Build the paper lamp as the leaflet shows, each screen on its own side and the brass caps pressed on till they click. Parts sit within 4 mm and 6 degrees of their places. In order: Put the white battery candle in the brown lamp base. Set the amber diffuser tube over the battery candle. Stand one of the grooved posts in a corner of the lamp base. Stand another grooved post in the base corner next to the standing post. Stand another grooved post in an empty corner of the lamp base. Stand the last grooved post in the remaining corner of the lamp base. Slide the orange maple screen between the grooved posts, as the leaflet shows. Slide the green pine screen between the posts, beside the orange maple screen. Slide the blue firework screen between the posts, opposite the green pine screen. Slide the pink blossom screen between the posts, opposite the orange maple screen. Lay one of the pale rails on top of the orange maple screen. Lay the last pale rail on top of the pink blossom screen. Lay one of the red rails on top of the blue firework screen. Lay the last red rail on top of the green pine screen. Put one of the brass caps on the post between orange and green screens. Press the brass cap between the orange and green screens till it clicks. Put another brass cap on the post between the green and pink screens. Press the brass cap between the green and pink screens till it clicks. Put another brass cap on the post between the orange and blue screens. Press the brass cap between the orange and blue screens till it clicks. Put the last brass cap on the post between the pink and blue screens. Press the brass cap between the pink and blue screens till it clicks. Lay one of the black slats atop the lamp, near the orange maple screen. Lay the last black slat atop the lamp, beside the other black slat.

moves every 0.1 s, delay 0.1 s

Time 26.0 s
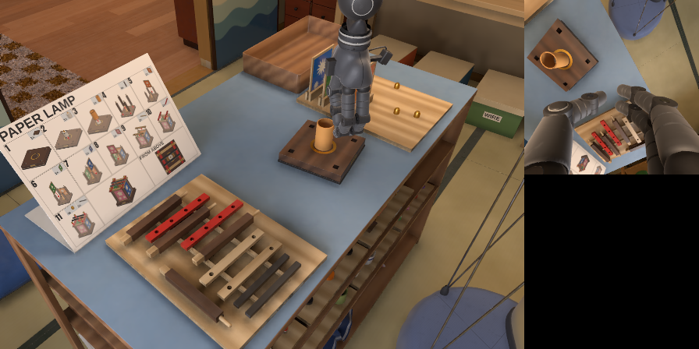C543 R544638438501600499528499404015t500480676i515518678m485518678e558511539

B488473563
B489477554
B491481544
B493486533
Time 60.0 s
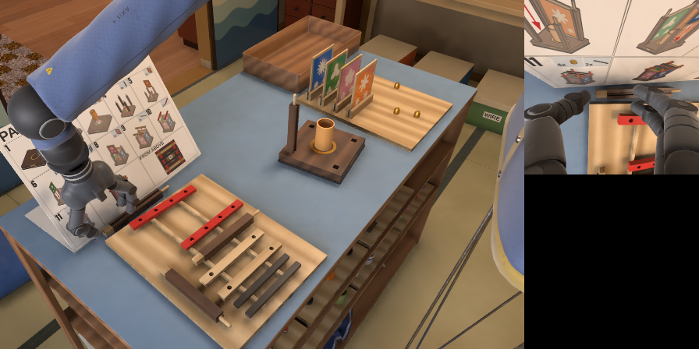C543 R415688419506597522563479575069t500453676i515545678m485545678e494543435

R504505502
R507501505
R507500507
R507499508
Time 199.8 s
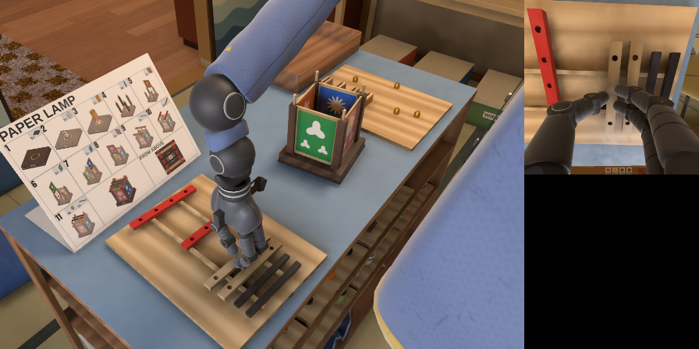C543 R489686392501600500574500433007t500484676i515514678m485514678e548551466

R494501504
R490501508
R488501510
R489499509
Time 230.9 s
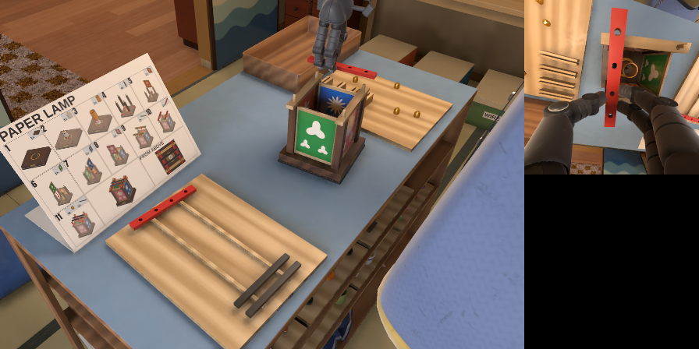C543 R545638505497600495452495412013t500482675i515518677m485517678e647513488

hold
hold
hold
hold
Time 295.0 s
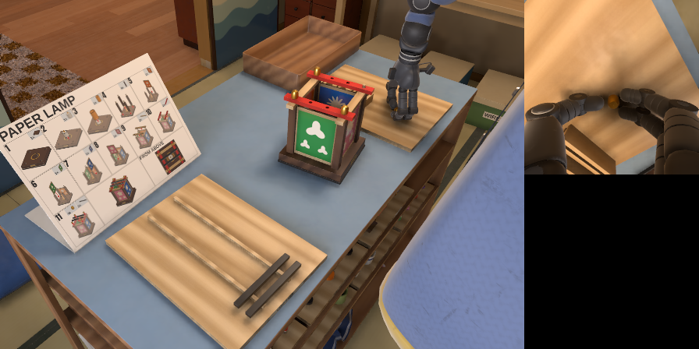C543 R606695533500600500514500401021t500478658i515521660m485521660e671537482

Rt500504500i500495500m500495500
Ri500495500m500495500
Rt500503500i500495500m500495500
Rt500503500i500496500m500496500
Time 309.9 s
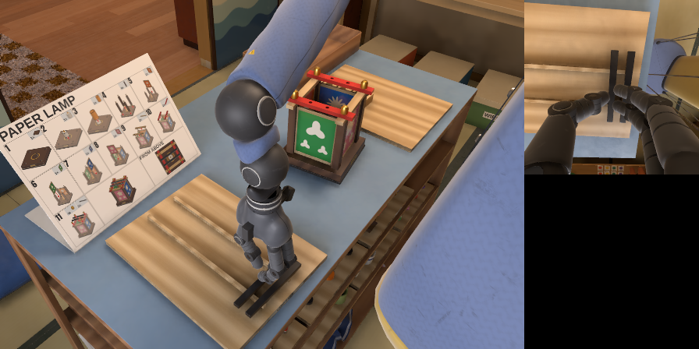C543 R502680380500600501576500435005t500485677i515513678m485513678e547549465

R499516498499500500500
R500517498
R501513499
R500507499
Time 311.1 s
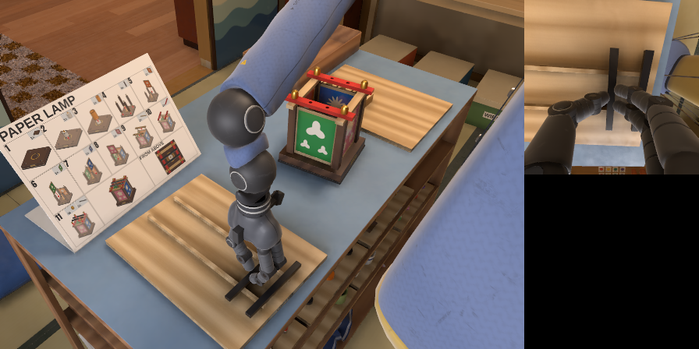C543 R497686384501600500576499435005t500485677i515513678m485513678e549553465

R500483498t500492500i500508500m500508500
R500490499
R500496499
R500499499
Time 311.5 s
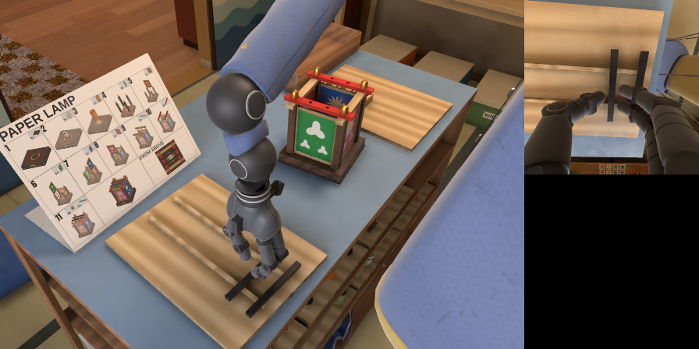C543 R497680384500600500576500435021t500477677i515521678m485521678e548548466

hold
hold
R500507498
R500515498500499501500
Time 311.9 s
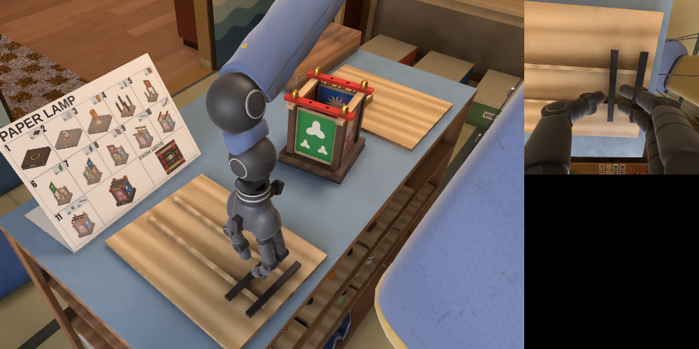C543 R497680384500600500576500435022t500477677i515521678m485521678e548548466

R500517498
R499515499
R499513499
R500511498
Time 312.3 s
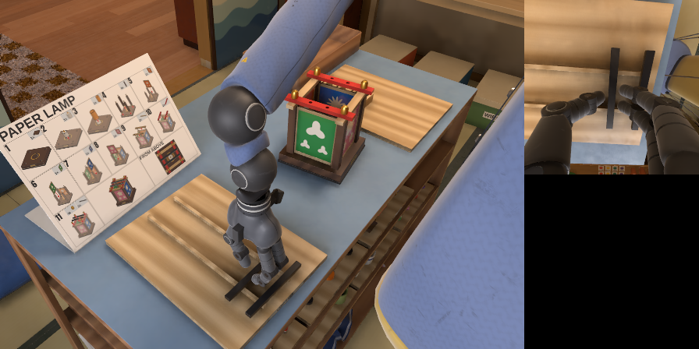C543 R497687384500600500577500436022t500477677i515521678m485521678e549553465

R500506499
R500502499
hold
Rt500504500i500495500m500496500
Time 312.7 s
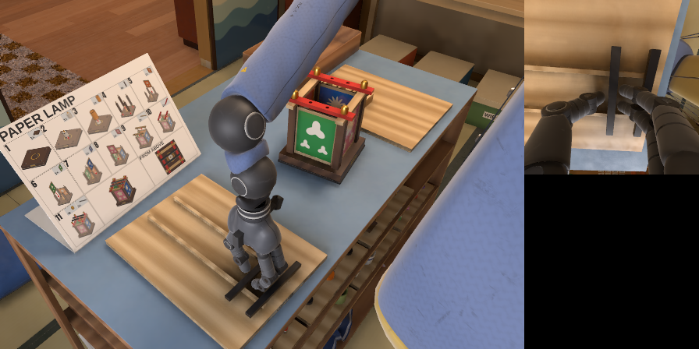C543 R497690384500600500577500436022t500477677i515521678m485521678e549556465

Rt500505500m500495500
Rt500505500i500495500m500495500
Rt500505500i500495500m500495500
Rt500505500i500495500m500495500
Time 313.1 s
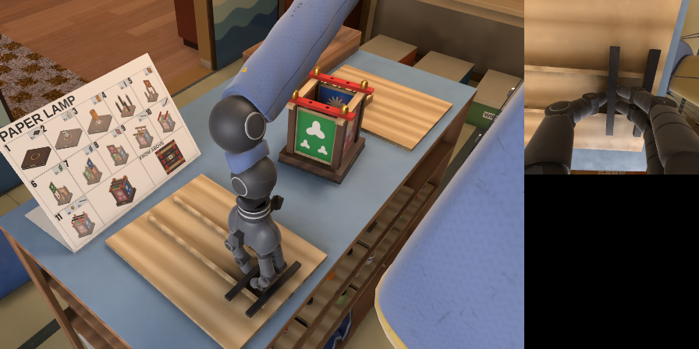C543 R497690384499600500577500436012t500482677i515517678m485517678e549556465

Rt500501499i500499499m500499499
Rt500512495i500491496m500491496
Rt500523488i500482492m500482492
R500498499t500530483i500476489m500476489
R500490499t500529484
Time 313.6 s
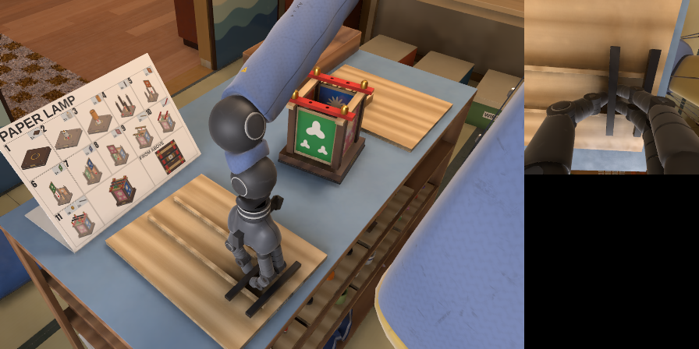C543 R497690384499600500577500436008t500485676i515515678m485515678e549556465

R500481498i500476489
R500478498m500476489
R500481499
R499488499
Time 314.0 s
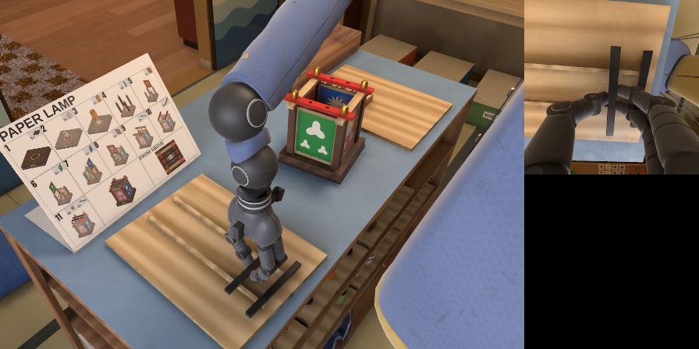C543 R497683384499600500577500436007t500485675i515515678m485515678e549552466

hold
hold
hold
R503491505e503488504
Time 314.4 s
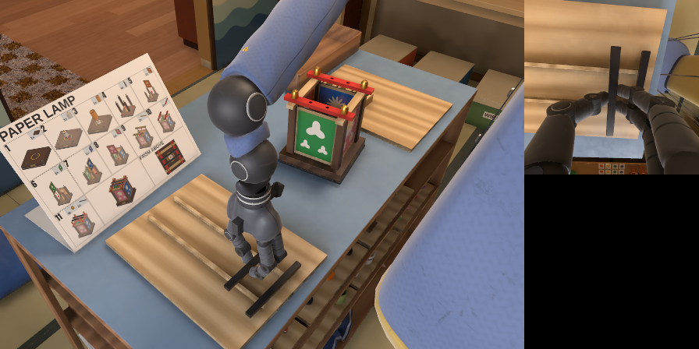C543 R497681384499600500577500436007t500485675i515515678m485515678e549550466

R506481513501499499500e510481511
R509473523500498499500e521477517
R512470531500498499500e530473522
R515467538500498500500e537467524
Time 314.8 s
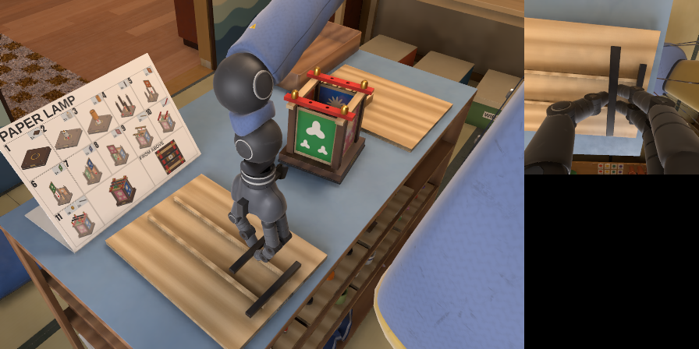C543 R500673391500600500578500437007t500485675i515515678m485515678e553543470

R516467540500498500500
R516468541500498499500
R516469541500498499500
R516469542500498499500
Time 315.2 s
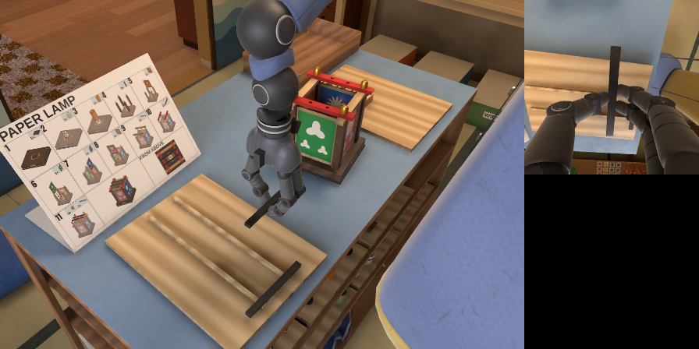C543 R507660409500600500579500439007t500485675i515515678m485515678e569530480

R517470543500498499500
R517471543500498499500e544471512
R517472543500498499500t500527486
R517472544500498499500
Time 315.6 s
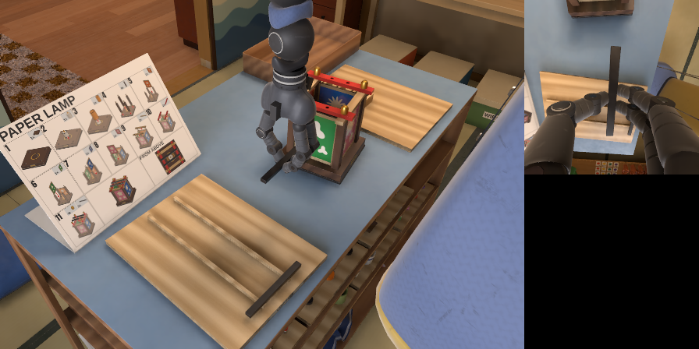C543 R514647427501600499581499442007t500485675i515515678m485515678e589518486

R518474544500498499500
R518475545501498499500
R517476545501498499500e538480502
R517477546500498499500e539482501
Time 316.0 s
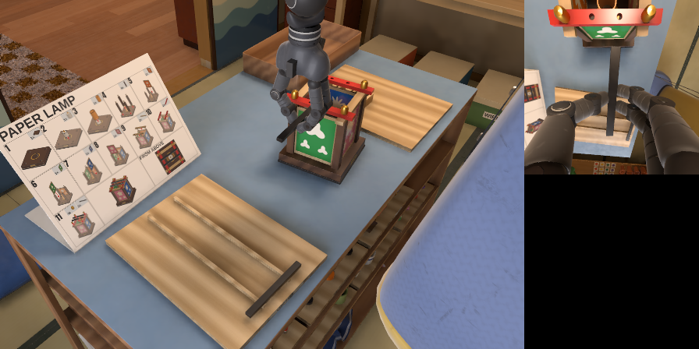C543 R522637447501600499583498444007t500485675i515515678m485515678e608508489

R518479546500498499500e538486500
R519482547501498499500e535488499
R519486548501498499500
R519492549500498499500
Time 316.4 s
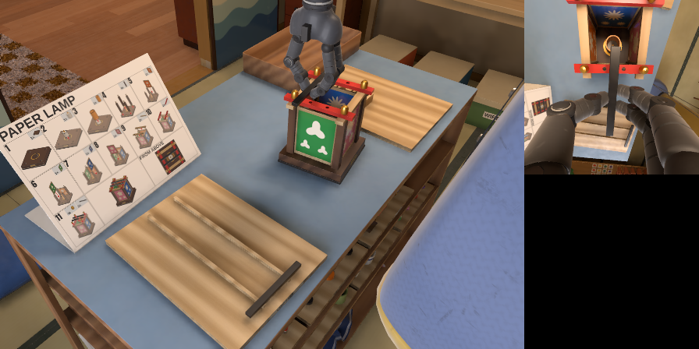C543 R530629467502600499585498447007t500485675i515515678m485515678e623501489

R518500548500498499500
R516514540501498499500
R512525529501498499500e508514502
R506527516501498500500e501514502
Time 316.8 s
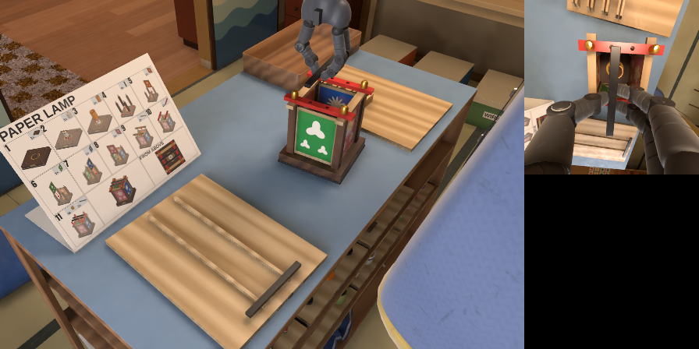C543 R538632486503600498586496449007t500485675i515515678m485515678e633502489

R502522506e499513502
R500512500e499508501
hold
hold
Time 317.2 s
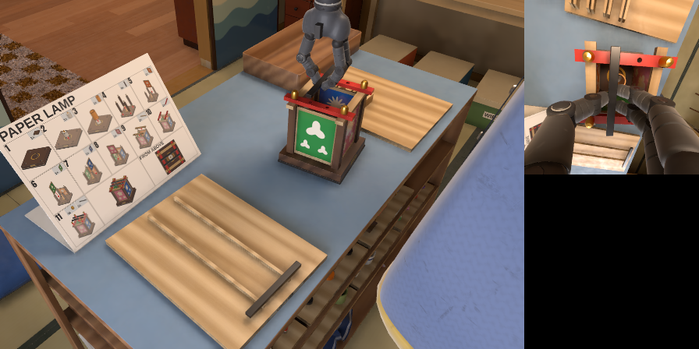C543 R539640490503600499587496451007t500485675i515515678m485515678e633506489

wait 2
R500499498
hold
R500498497
hold
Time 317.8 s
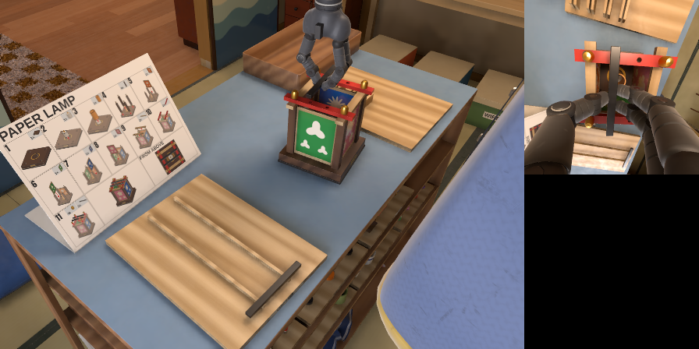C543 R539640490503600499587497451007t500485675i515515678m485515678e633506489

hold
hold
R500503498499500500500
R500508498498500501500
R500509498
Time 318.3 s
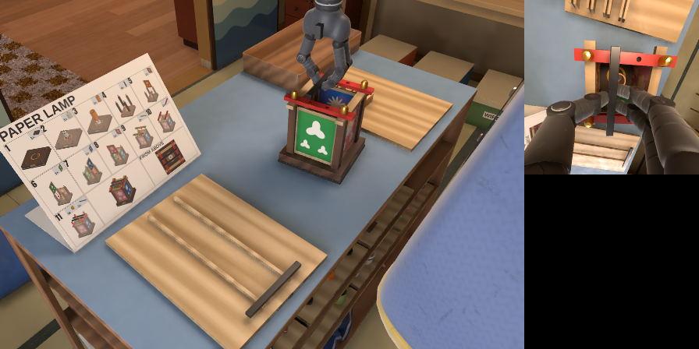C543 R539641489503600498587496451007t500485675i515515678m485515678e633507489

R500507499
R499506499
R499506498
R499504498i500475488m500475488
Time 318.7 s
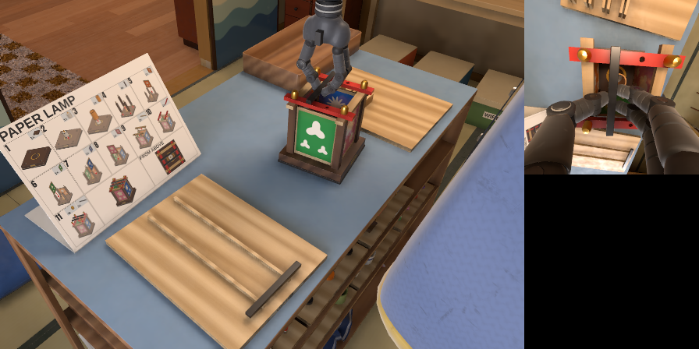C543 R539645489502600497587496451007t500485675i515515678m485515678e633509490

hold
hold
Rt500520491i500481492m500481492
Rt500507498i500493498m500493498
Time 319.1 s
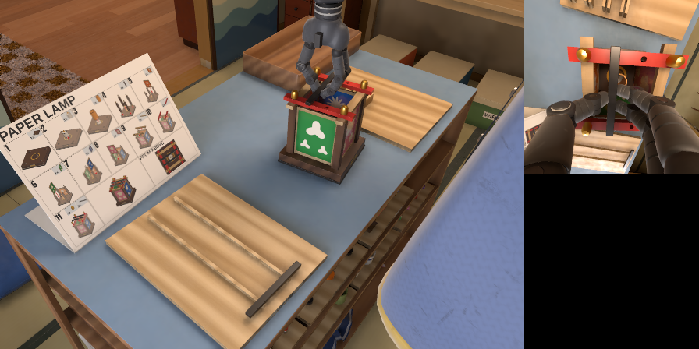C543 R539646489502600497587497451007t500485675i515515677m485515677e633510490

Rt500499500i500501500m500501500
Rt500498500i500502500m500502500
Rt500498499i500503500m500503500
hold
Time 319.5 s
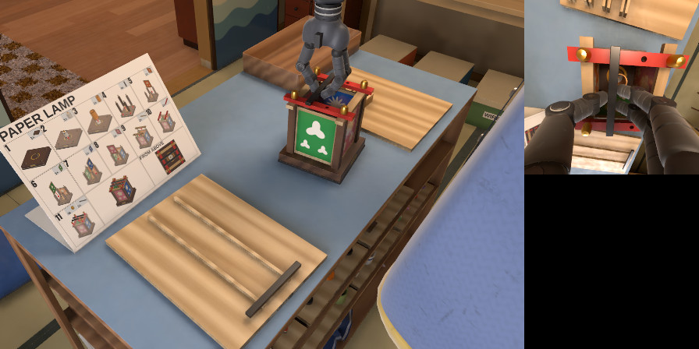C543 R539646489502600497587497451013t500482676i515517678m485518678e633510490

hold
hold
R500496498
R500486499t500499501
R499475497t500497501i500503500m500502500
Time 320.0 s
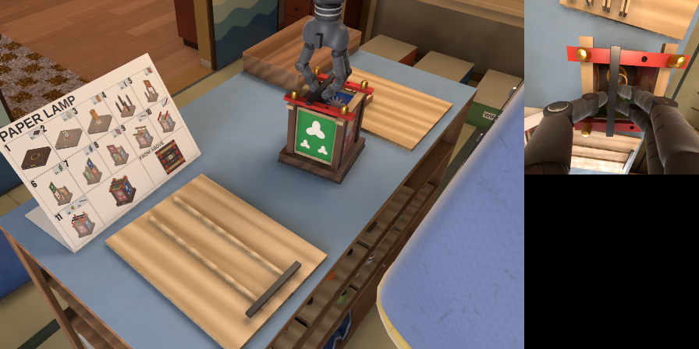C543 R539646489502600497587497451014t500482675i515519678m485519678e633510490

R495470486501501500500t500496501m500503500
R492472472501502500500e497487499
R489484458500503500500e489494500
R486497449500503500500t500499500e481501501
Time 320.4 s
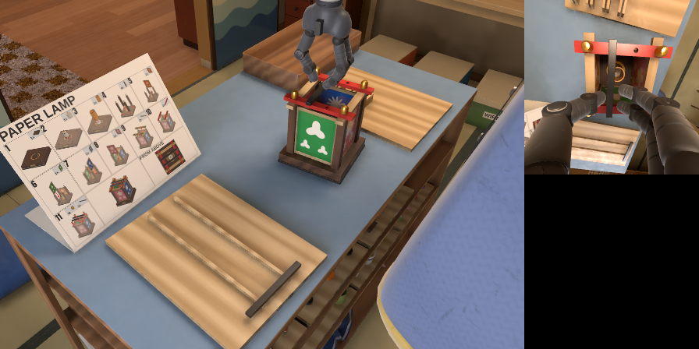C543 R537635484502600498586498449020t500478676i515521678m485521678e634505489

R485508445500502500500e476508502
R485512446500502500500e474511502
R486514447500502500500
R486516447500502500500
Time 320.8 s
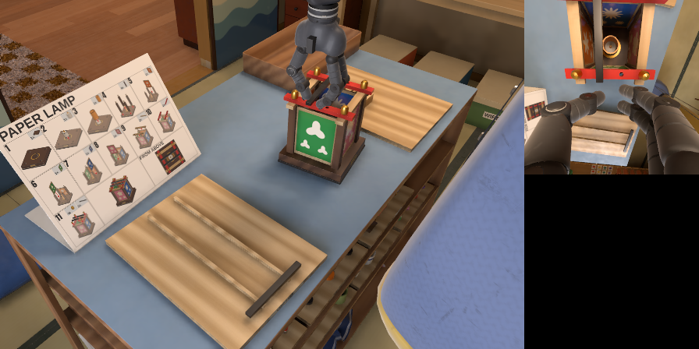C543 R530638460502600499584498446021t500477676i515521678m485521678e620508490

R486516447500502500500
R487518447499502500500e466519499
R487519448499502501500e465520497
R487519448500502501500e461521495
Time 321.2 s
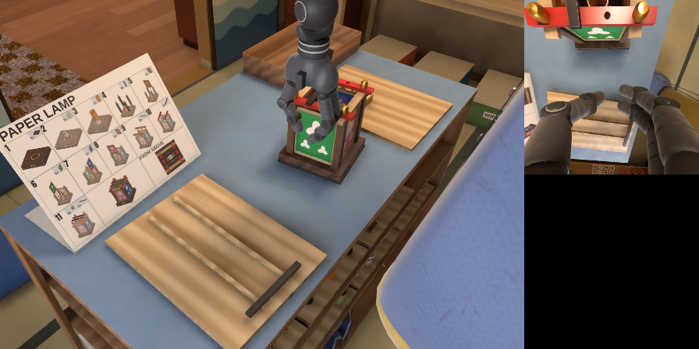C543 R525645441502600499583498444021t500477676i515521678m485522678e608513490

R487520448500502500500e460523494
R486521449500502500500e458526492
R486522449500502501500e458527489
R487522449500502501500e457527486
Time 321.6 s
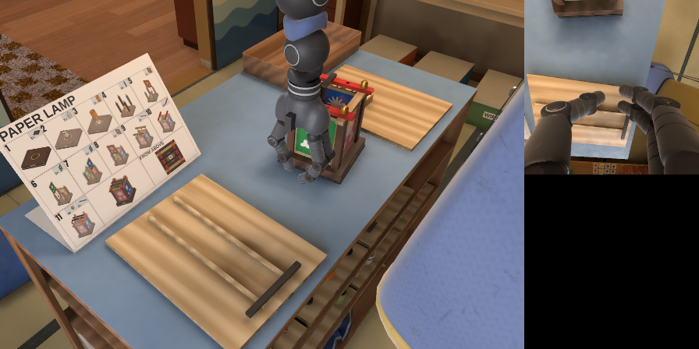C543 R520654419501600499581498441021t500477676i515521678m485522678e589522486

R488522449500502501500e457526484
R488523449500502500500e457529482
R487525450500502500500
R487525452500502501500
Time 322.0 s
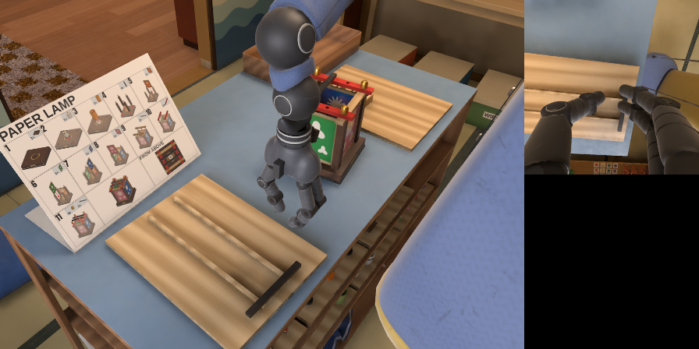C543 R514664398501600500579499439021t500477676i515521678m485522678e568533479

R489525455500502501500
R490524459500502501500
R492521469500502501500
R495516479500502500500
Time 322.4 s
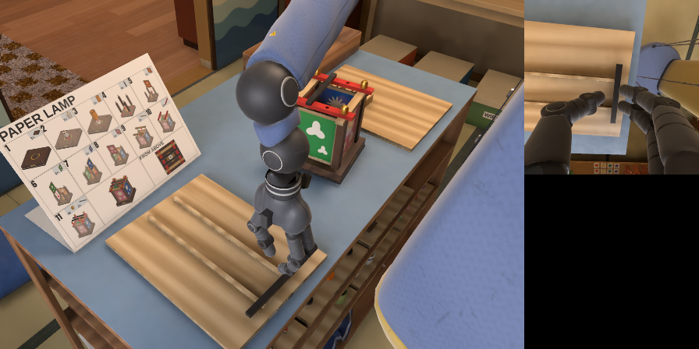C543 R509675380500600500577500436021t500477676i515521678m485522678e552547469

R498508490
hold
R500499498
R500499498
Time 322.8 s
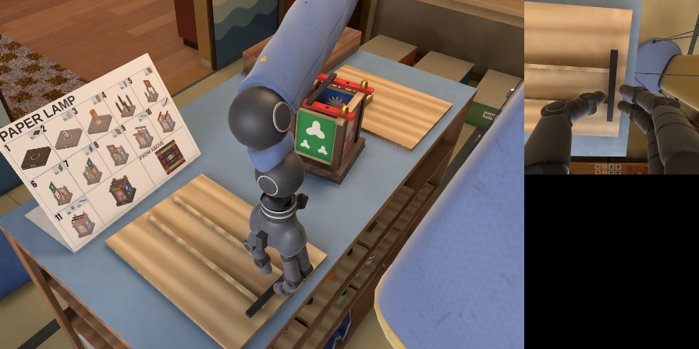C543 R508680375500600500576500435021t500477676i515521678m485522678e548552465

hold
hold
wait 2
R500499500
hold
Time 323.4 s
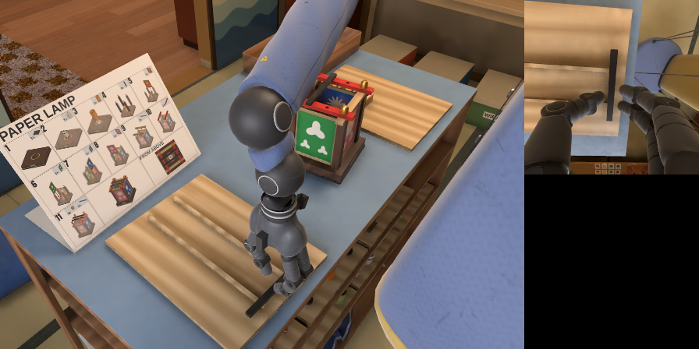C543 R508680375500600500576500435021t500477676i515521678m485522678e548552465

hold
hold
R500508499501500500500
R499515499e501510498
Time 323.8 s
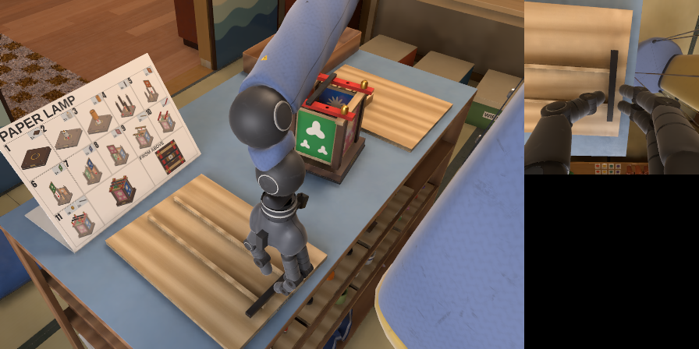C543 R508680375500600500576500435021t500477676i515521678m485522678e548552465

R500517498e502510499
R500515499e503510499
R500514499e504510500
R500511499
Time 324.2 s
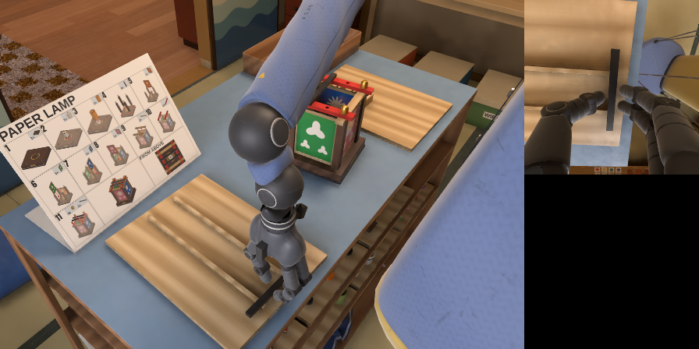C543 R508687375500600500576500435021t500477676i515521678m485522678e548556464

R500506499
R500502499
hold
Rt500503500i500496500m500496500
Rt500504500i500495500m500495500
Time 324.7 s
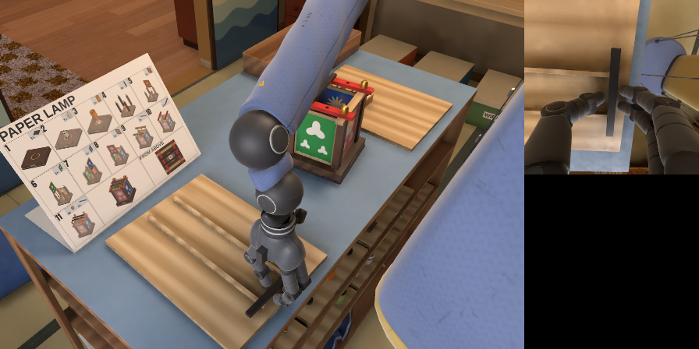C543 R508690375500600500576500435021t500477676i515521678m485522678e548559463

Rt500504500
Rt500504500i500495500m500495500
Rt500504500i500495500m500495500
Rt500499500i500495500m500495500
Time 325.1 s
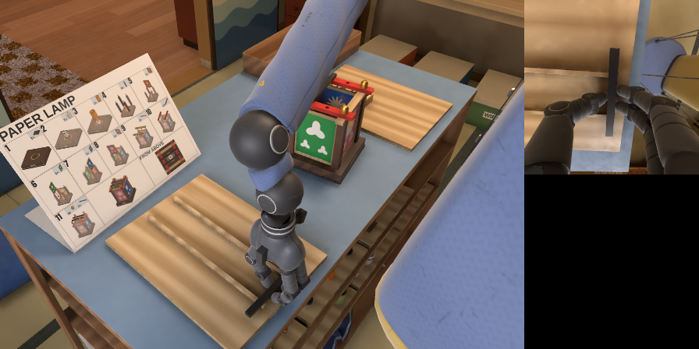C543 R508690375500600500576500435013t500482676i515517678m485517678e548559463

Rt500510496i500492497m500492497
Rt500522490i500484493m500484493
R499498498t500531483i500479489m500479489
R500490498i500479489m500479489
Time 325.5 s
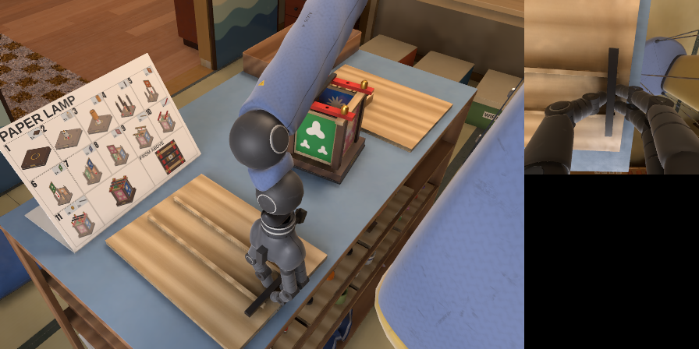C543 R508690375500600500576500435009t500483676i515514678m485514678e548559463

R500481499t500530484i500477489m500477489
R500478499t500529485
R500481498
R499489499
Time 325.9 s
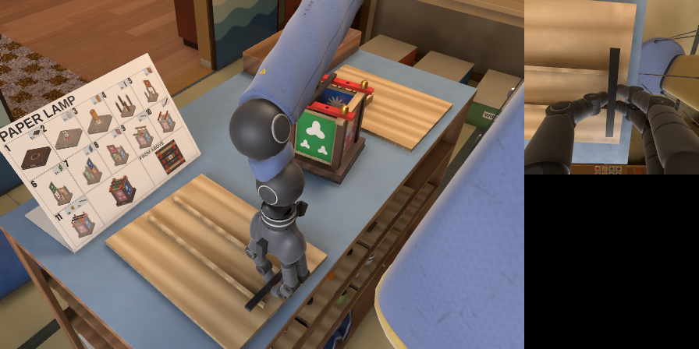C543 R508684375500600500576500435007t500485675i515514678m485514678e548555464

R499496499
R500499498500500500500
hold
hold
hold
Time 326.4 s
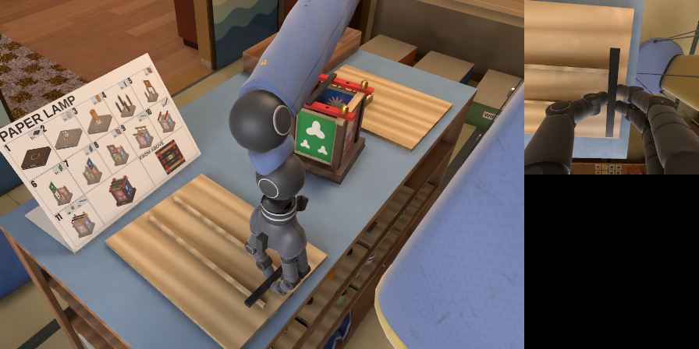C543 R508681375500600500576500435007t500485675i515514678m485514678e548553465

R502490505500499500500
R505481514
R509473525500498500500e523472520
R513469533500498499500e530465524
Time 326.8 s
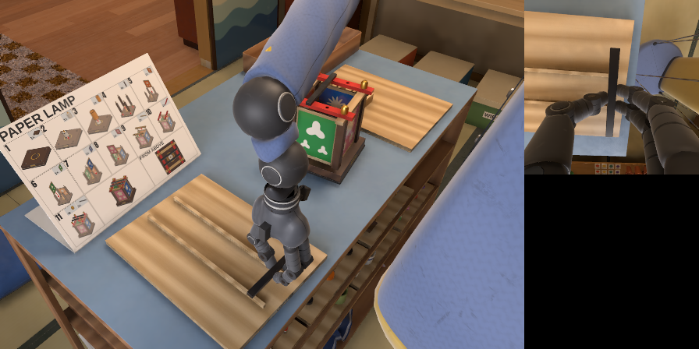C543 R509676379500600500577500436007t500485675i515514678m485514678e550550467

R515467539500498499500
R515467541500498499500
R516469542500498499500
R516469543500498499500
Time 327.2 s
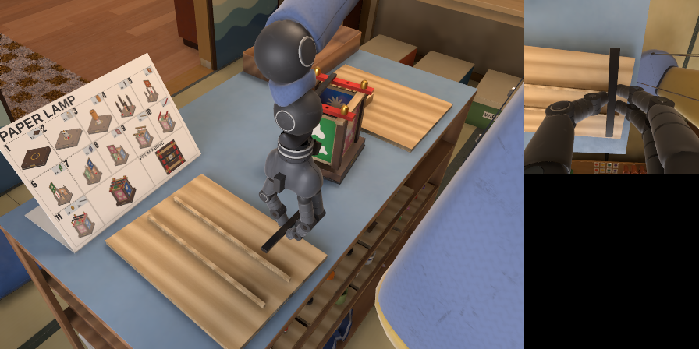C543 R517661398500600500579500439007t500485675i515514678m485514678e570532480

R516470543500498499500
R516470543500498499500e550469516
R517471544500498499500e551470513
R517472545500498499500e553472511
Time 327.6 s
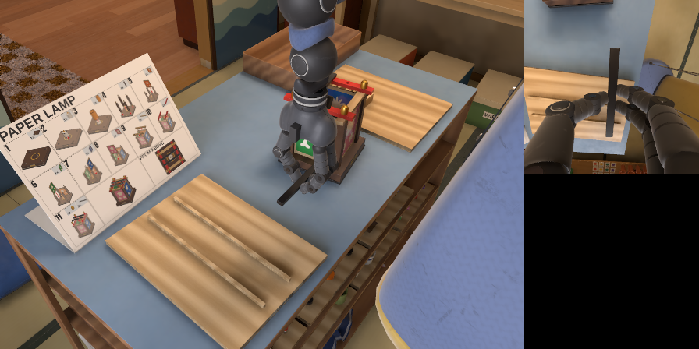C543 R523650415501600500581499441007t500485675i515514678m485514678e586522486

R517473546500498499500e552475508
R516474546501498499500e550478506
R517475546501498499500t500528486i500476489m500476489e550480504
R518476546500498499500e548481501
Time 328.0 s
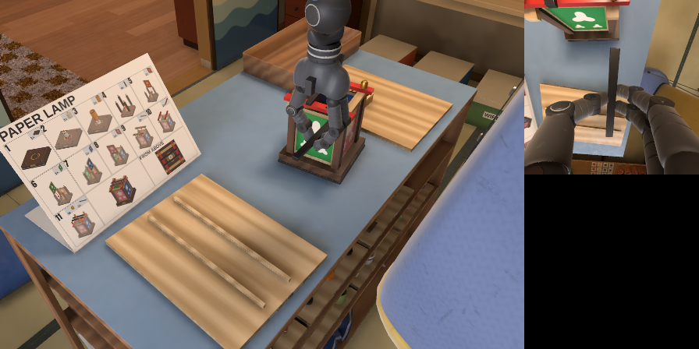C543 R530639435501600499582498443007t500485675i515514678m485514678e608511489

R518477547500498499500e545483499
R518480548501498499500e541487498
R517482549501498499500e541490498
R518485549500498499500e538494497
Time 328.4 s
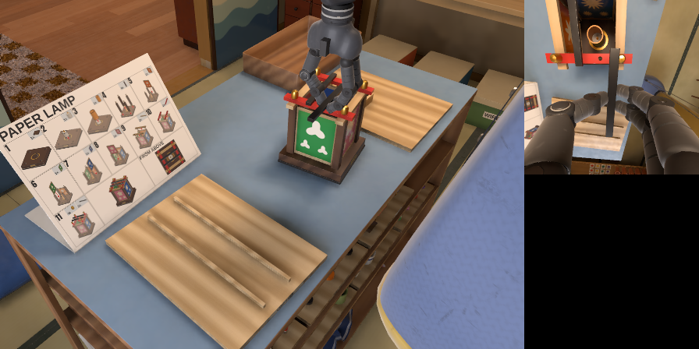C543 R538630456502600499584497446007t500484675i515514678m485514678e627503489

R519493549500497499500e533498497
R518500549e526500497
R515514541501498499500
R512525531501498499500
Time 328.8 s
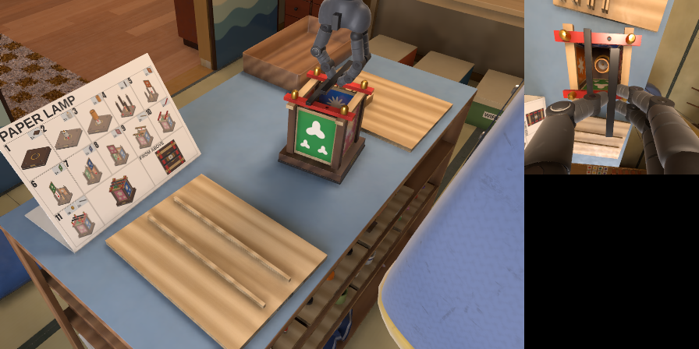C543 R546629477503600498586496449007t500484675i515514678m485514678e641501488

R507527518
R502522506501499500500
R500512499
hold
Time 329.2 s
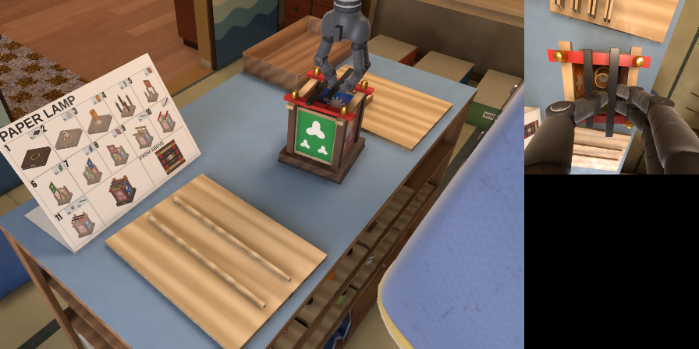C543 R549640485504600498587496451007t500484675i515514678m485514678e643507488

hold
hold
hold
R499503498499500500500
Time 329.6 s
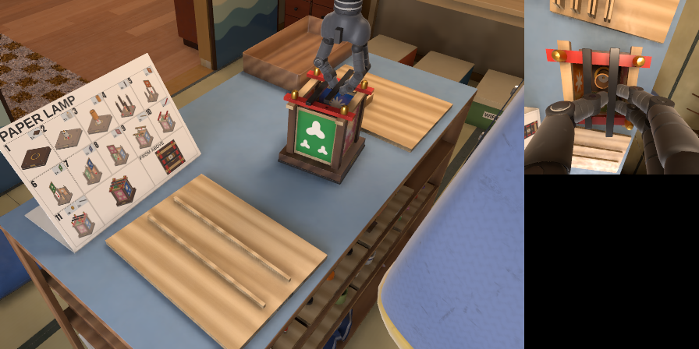C543 R549640484504600499587496451007t500484675i515514678m485514678e643507489

R499507498
R499508498499501500500
R499506499
R499506498
